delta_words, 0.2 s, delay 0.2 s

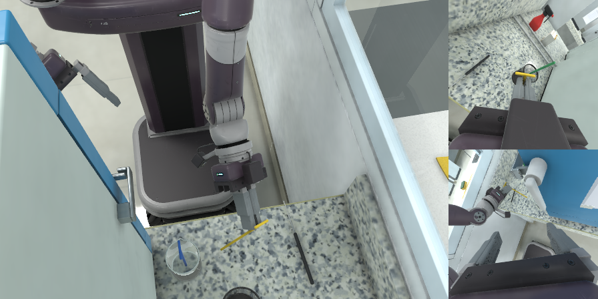R -228 622 366, 61 73 -30, -70 33 -63, 94. L 50 774 234, 23 53 -82, -70 -49 -52, 5. Camera 964, 0 89 45, 100 0 0

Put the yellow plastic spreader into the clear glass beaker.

R right 0 tipaway 0 L left 30 up 17 away 2 tipnear 2 cw 14 tipright 9 close 5
